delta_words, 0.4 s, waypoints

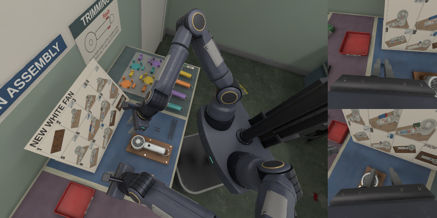R -75 663 263, -47 87 -15, -19 6 98, 40. L -141 689 55, -63 76 19, 29 0 96, 10. Base. Camera 773, 11 87 48, 99 -12 0

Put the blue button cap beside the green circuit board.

R left 46 down 19 away 31 tipnear 1 ccw 11 tipleft 12 L right 75 up 8 away 63 tipnear 3 tipright 10 close 10 B500500500
